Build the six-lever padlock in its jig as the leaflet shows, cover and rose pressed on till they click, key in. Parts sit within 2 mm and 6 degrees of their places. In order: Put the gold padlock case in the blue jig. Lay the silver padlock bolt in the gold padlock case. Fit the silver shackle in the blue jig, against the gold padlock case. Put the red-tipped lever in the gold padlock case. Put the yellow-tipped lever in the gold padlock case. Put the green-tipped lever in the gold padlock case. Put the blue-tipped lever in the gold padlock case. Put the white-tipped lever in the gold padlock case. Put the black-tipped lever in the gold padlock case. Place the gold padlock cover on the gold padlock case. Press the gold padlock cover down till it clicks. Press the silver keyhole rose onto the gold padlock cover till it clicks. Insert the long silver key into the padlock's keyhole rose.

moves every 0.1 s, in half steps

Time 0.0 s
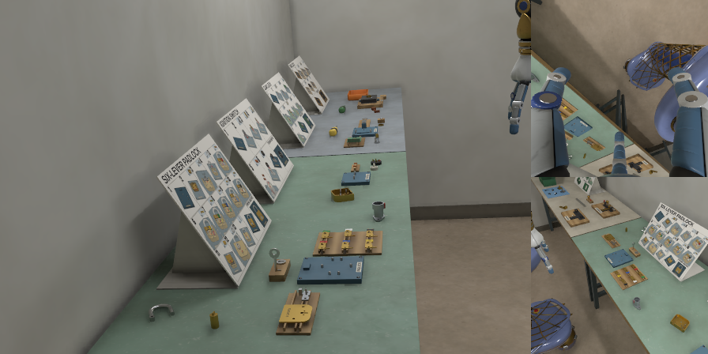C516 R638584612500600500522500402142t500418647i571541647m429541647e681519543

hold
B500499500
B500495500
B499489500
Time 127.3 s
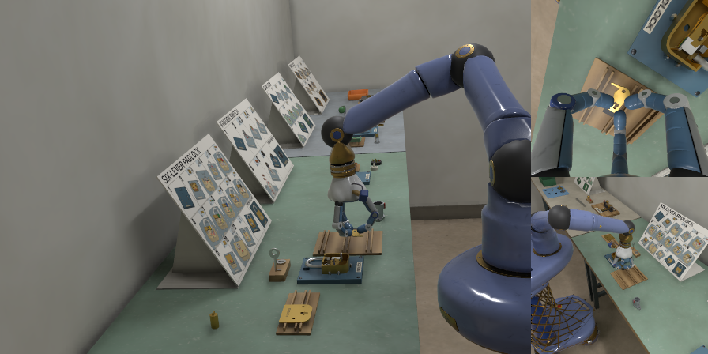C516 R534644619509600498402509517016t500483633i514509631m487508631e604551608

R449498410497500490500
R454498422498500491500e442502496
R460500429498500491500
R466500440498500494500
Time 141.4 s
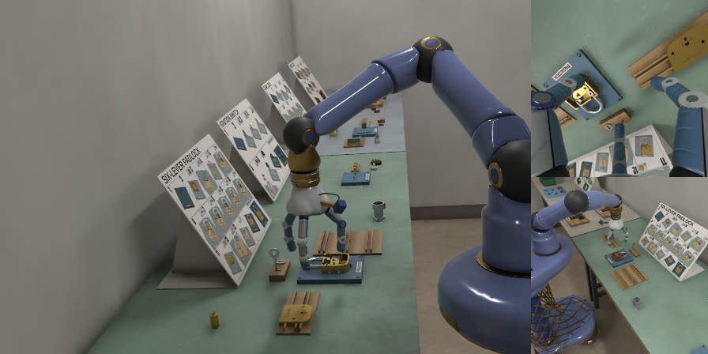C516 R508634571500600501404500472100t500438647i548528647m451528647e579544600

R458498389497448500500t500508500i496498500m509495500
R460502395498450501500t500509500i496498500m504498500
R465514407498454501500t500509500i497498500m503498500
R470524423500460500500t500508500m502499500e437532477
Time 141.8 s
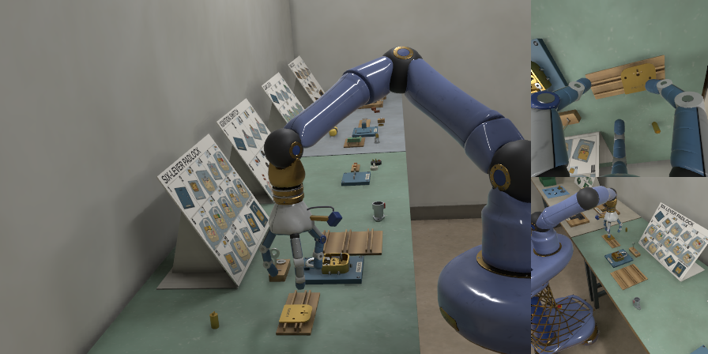C516 R501634551500600500419500441085t500447647i543525647m458524647e562548594

R481534448500468500500i488493498m512493498
R489540470498476501500t500501500i499499500m501499500
R495530488498486501500t500506499i494496499m506497499
R500518497498492501500t500501500i504503501m495503501
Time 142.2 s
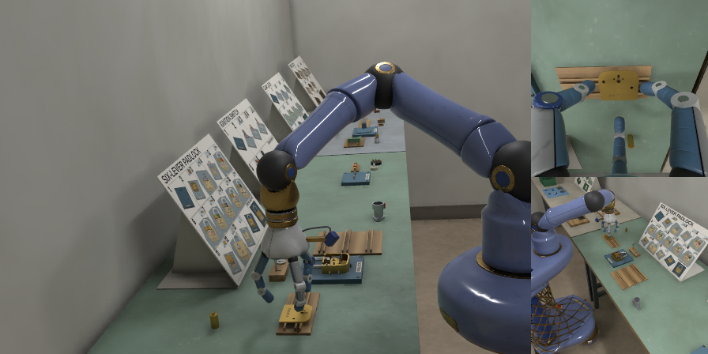C516 R497642541500600500435500424071t500453647i537521646m464521646e554554591

R500508500
hold
Ri502501500m498501500
hold
hold
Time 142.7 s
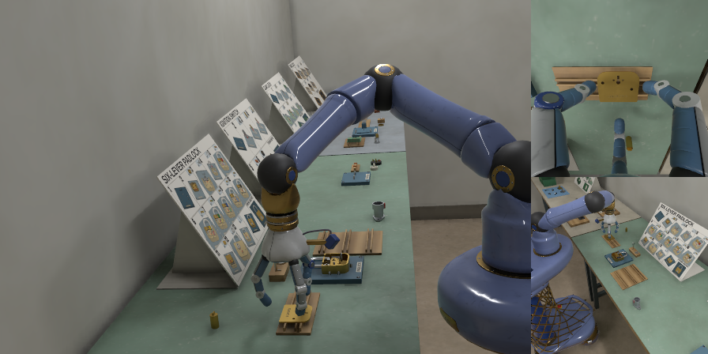C516 R497643540500600500436500423076t500454647i540523647m460523647e554555592

hold
hold
R512506498
R522510498
R520514499
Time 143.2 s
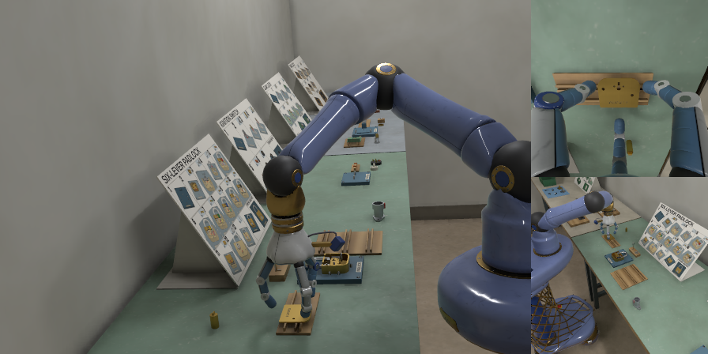C516 R499645540500600500436500423076t500454647i540523647m460523647e555554592

R510518500
R504520499
R502520499
R500516500
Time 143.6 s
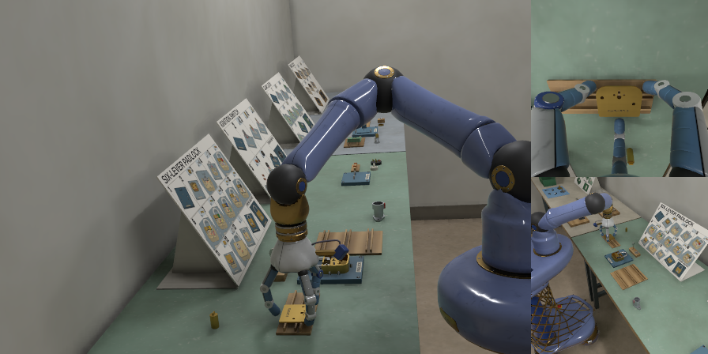C516 R500649540500600500436500423076t500454647i540523647m460523647e555556593

R500512500
hold
hold
Rt500503500i498498500m503498500
Rt500505500i496497500m504497500
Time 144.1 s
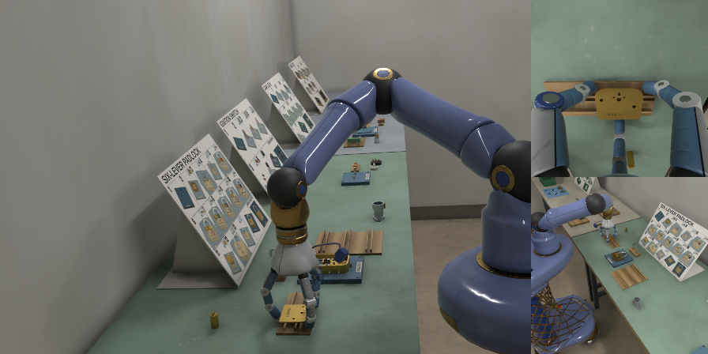C516 R500650540500600499436500423074t500455647i539522647m461522647e554557593

Rt500505500m504497500
Rt500505500i496498500m505497500
Rt500501500i496498500m500500499
Rt500501500i499500500m501499500
Rt500505499i495497499m506497499
Rt500509498i491495498m511494498
Rt500510498i488493497m513492497
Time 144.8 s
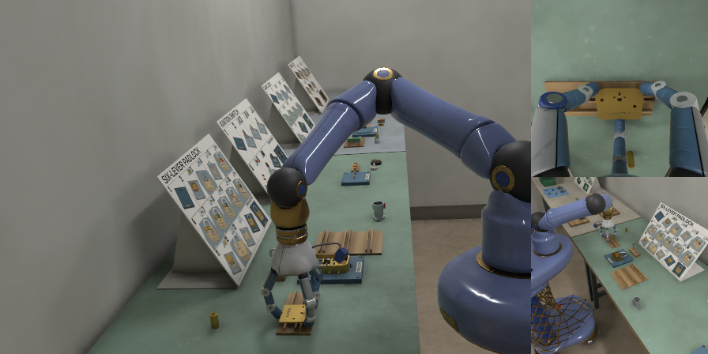C516 R500650540500600500436500423066t500460647i535520646m464521647e554557593

hold
hold
R500488500m512493497
R500478500
R500478500
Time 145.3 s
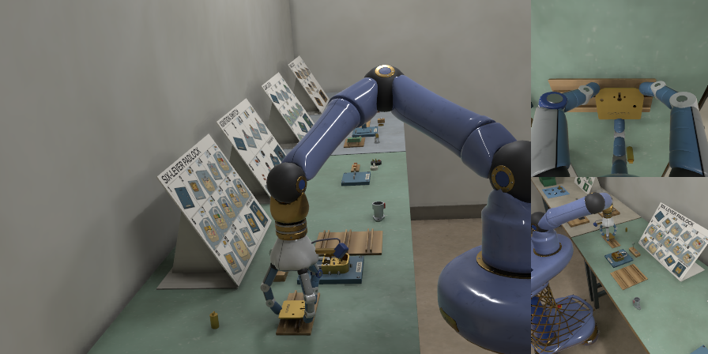C516 R500647540500600500436499423066t500460647i535520646m464521646e555555593

R500486500
R500492500
R500496500
hold
hold
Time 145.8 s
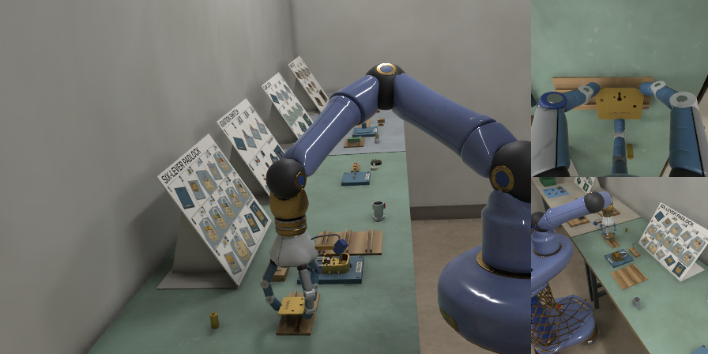C516 R500646540500600500436500423066t500460647i535520646m464521646e555554593

R502486506
R507472515
R520472543
R533480574
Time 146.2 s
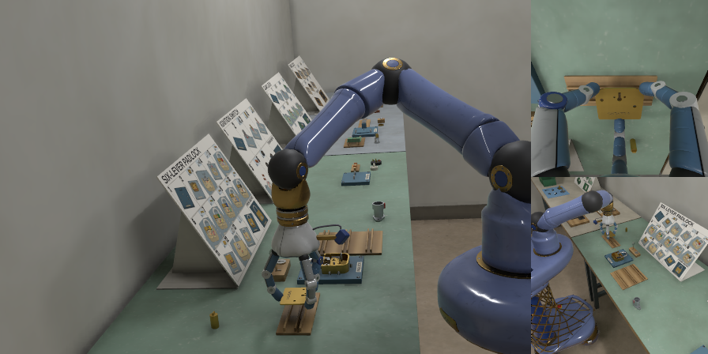C516 R502642545500600500436500423066t500460647i535520646m464521646e561552595

R545488598e581494545
R551494609e592498546
R551500609e590502537
R547500604502502499500e584504529
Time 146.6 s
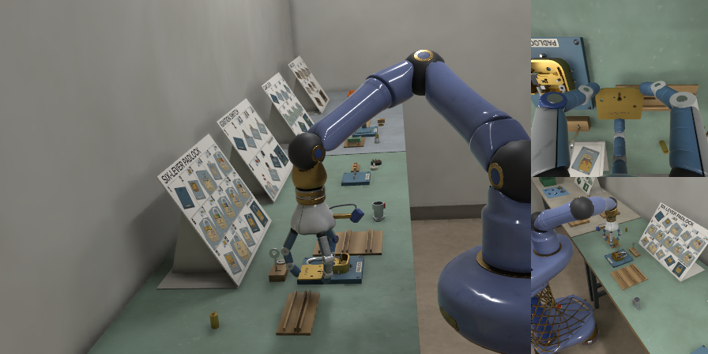C516 R512640567499600499436499423066t500460647i535520646m464521646e580551604

R542500595
R537500583
R530500568i488495497m511492497
R526498556
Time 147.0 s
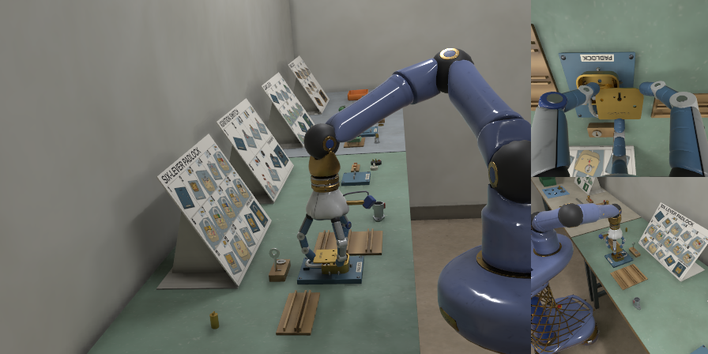C516 R521640586500600500435500424066t500460647i535520646m464521646e594552608

R520498543
R514500533
R508504516
R503508503
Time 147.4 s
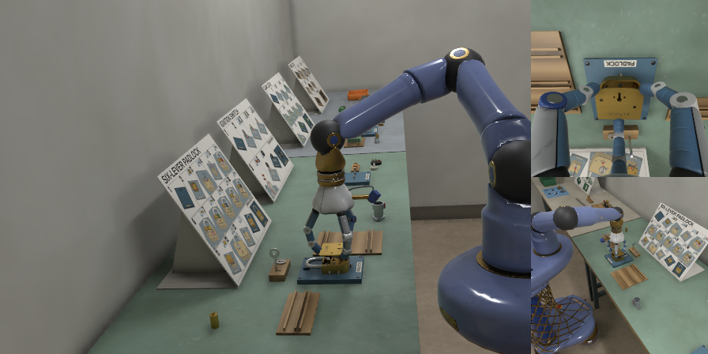C516 R524641593500600500435500424065t500459647i535521646m463520646e599553609

Ri490494498m513494497
R499502498
R500500500501500502500
hold
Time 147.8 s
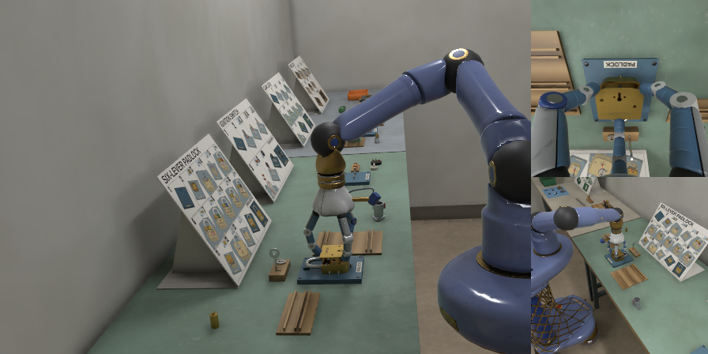C516 R524642593500600500435500424066t500460647i535520646m464521646e599553609

hold
hold
hold
R503508497
R505516496499500498500
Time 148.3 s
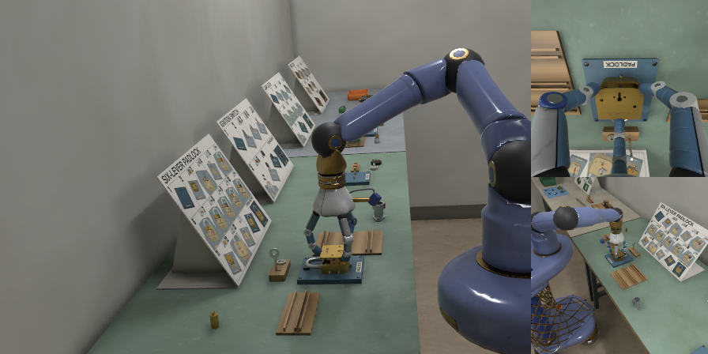C516 R524642593499600501435500424066t500460647i535520646m464521646e599553609

R503514497
R500510500
R500510500
R500508500
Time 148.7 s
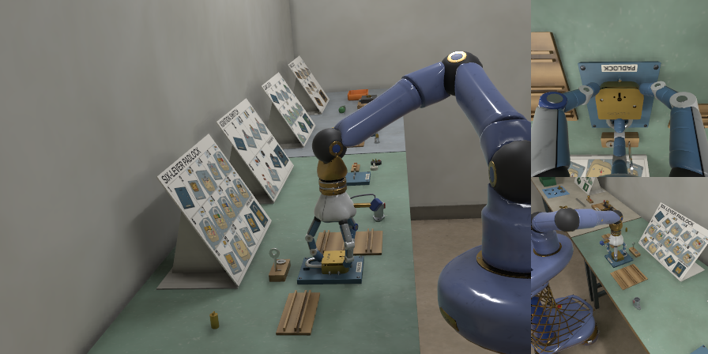C516 R524645593500600500435500424066t500460647i535520646m464521646e598554610

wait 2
Rt500507498i491496498m509494498
Rt500502500i497498500m503498500
Rt500499500i501500500m499500500
Rt500499500i501501500m499501500
Rt500498500i502501500m499501500
Rt500498500i502501500m498501500
Rt500498500i502501500
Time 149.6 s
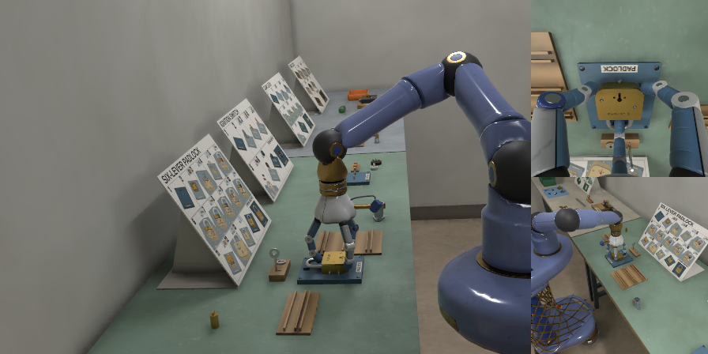C516 R524646593500600500435500424071t500457647i538521646m462522647e598555610

hold
Rt500498500
Rt500499500
R500498500
R500488500
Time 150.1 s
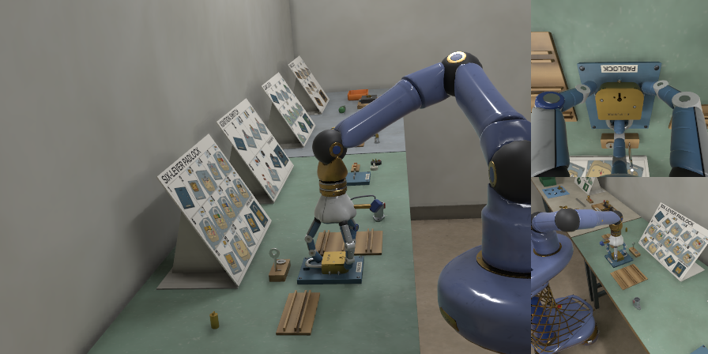C516 R524645593500600500435500424073t500455647i538522646m461522647e598554610

R499480498
R499482498
R497488500
hold
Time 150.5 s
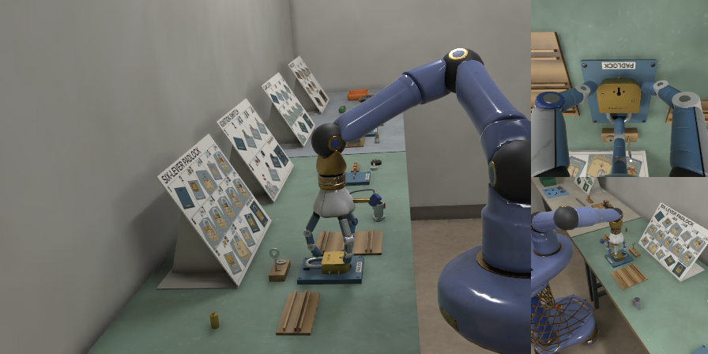C516 R524642592500600500435500424073t500455647i538522646m461522647e599553609

R498498501
Rt500503500i498499500m502499500
Rt500508500i493496500m507496500
Rt500512500i490494500m510494500
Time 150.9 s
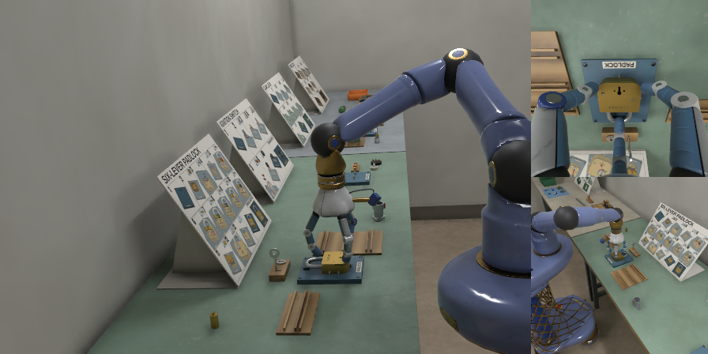C516 R524642593500600500435500424065t500460647i535520646m464521647e599553609

Rt500512500i490494500m510494500
Rt500507500m507496500
Rt500508498i490494497m511494497
Rt500502500i499500500m502499500
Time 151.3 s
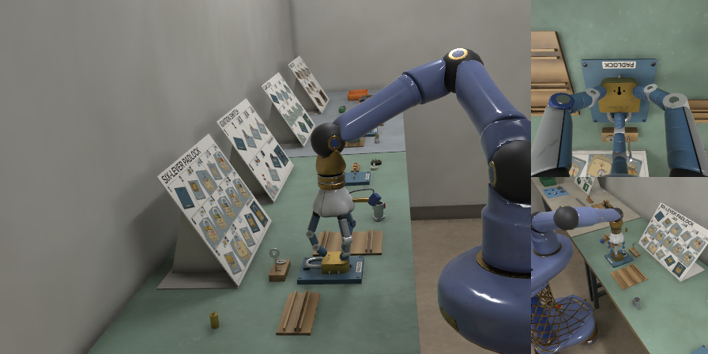C516 R524642593500600500435500424041t500471646i525514645m475514646e599553609

Rt500503499i497498499m504498499
Rt500513496i485492494m515491494
Rt500500501i500500501m500500501
Rt500504499i496498499m505497499
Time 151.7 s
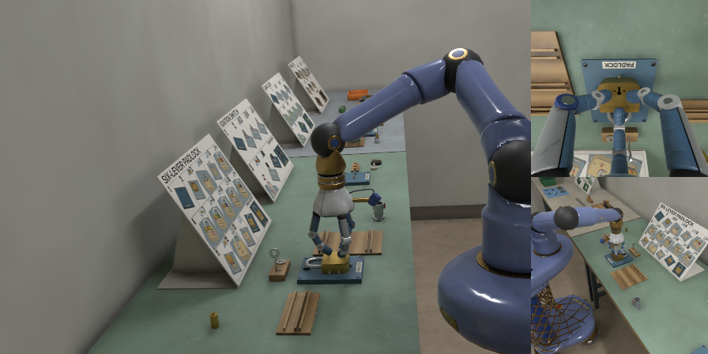C516 R524642593500600500435500424027t500477645i518511644m482510644e599553609

Rt500493503i508504504m492505504
Rt500496501m495503502
R500504500
R500506500
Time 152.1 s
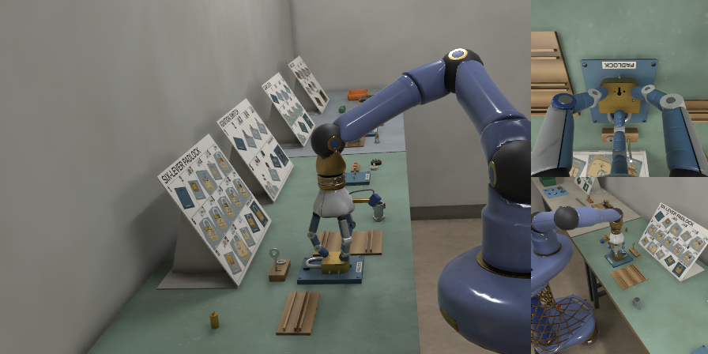C516 R524642593500600500435500424039t500472646i524513647m476514647e599553609

R500508500
R500508500
R502508499e498510504
R500510500i500501500
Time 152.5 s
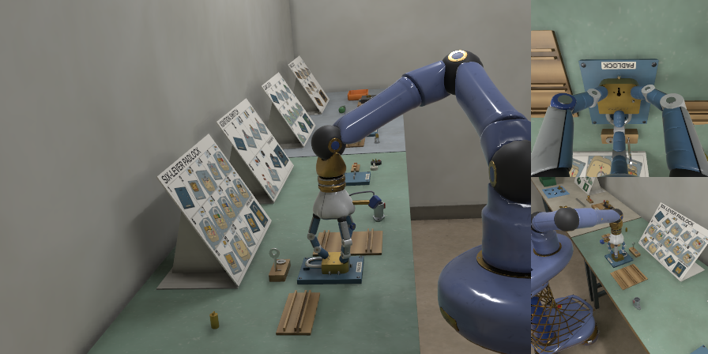C516 R524643593500600500435500424039t500472646i524513646m476513646e599554610

R500510500
hold
hold
R500496500m500501501
R497484500i500502501
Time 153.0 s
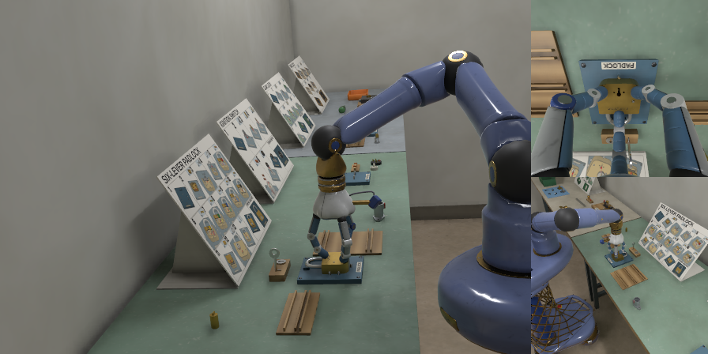C516 R524643593500600500435500424040t500472646i524514646m476514647e599554610

R487470503i500501500
R480466504i500499500
R480476504i500499500
R486488501
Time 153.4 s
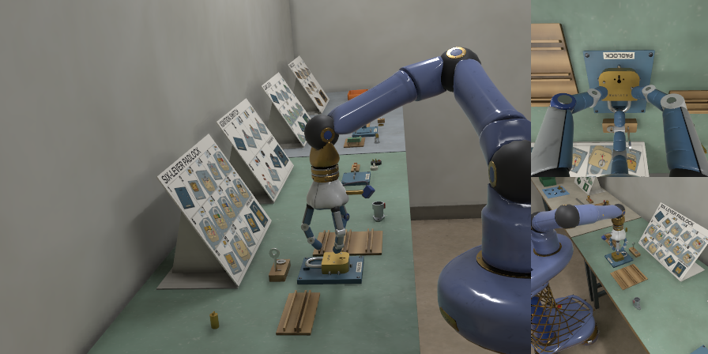C516 R521637593500600500435500424040t500472646i524514647m476514647e597552608

hold
hold
hold
Rt500497501i502501501m498501500
Rt500485505i513508504m487507504
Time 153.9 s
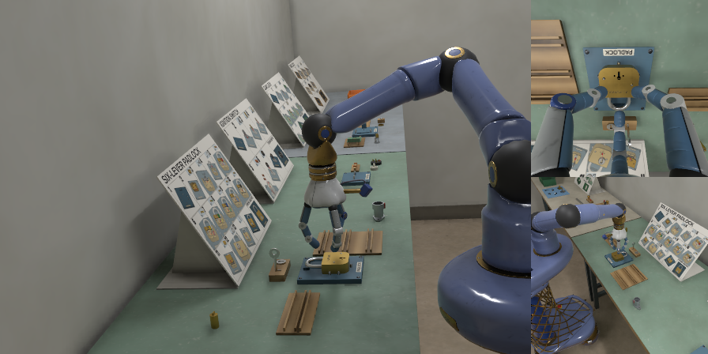C516 R520636593500600500435500424042t500470647i525514647m475515647e596552608

Rt500467505i530517504m470517504
Rt500457501i540523500m460523500
Rt500463496i535520496m465520496
Rt500476495
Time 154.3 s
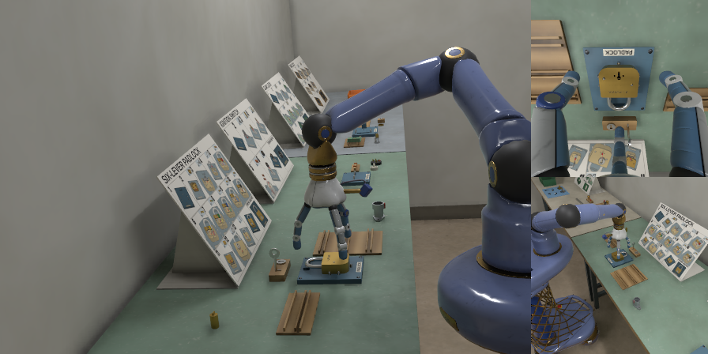C516 R520636593500600500435500424126t500429650i561535650m439535650e596552608

Rt500488497
Rt500494498
Rt500498499
R500498500t500504500i498499500m502499500
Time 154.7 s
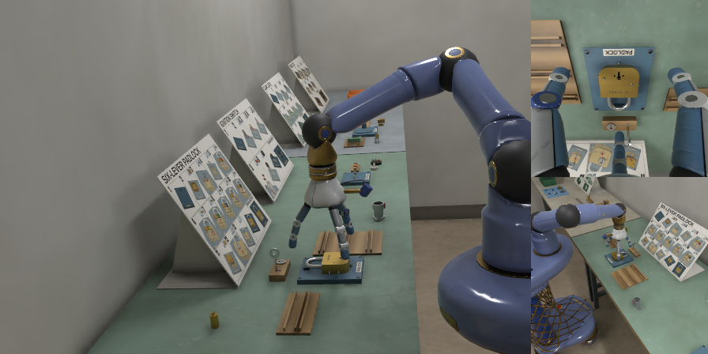C516 R520636593500600500435500424142t500417647i571541647m430541647e596552608

R498494501500498500500t500510500i493496500m507496500
R496488501t500513500i490494500m510494500
R490480503500496500500t500511499i491495499m509495499
R482476507500496500500t500508499i491495499m509495499
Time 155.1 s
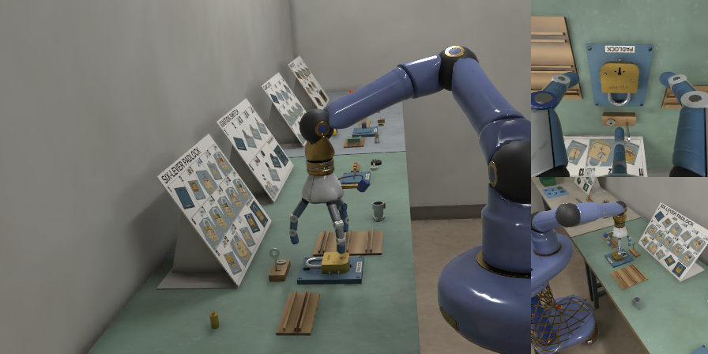C516 R518633594500600500437500422122t500431647i560534647m440534647e596551608

R468478511500494500500t500506500i491495500m509495500
R455486514500492500500t500505500i489494500m510494500
R442494517500492500500t500505500i489494500m510494500
R434498521500492500500t500506500i490494500m510494500
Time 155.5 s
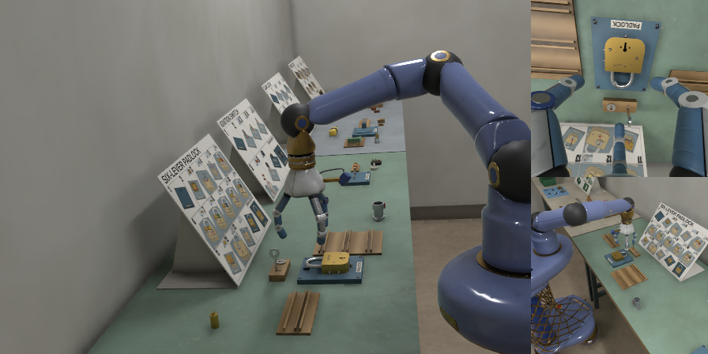C516 R507630597500600499442500419099t500438646i548528647m452528647e588553607

R433502522503492500500t500508500i490494500m510494500
R434504523503490500500t500509500i490494497m510494498
R440512521501490502500t500509500i490494494m510494494
R447522518501492502500t500509500i490494490m510494490
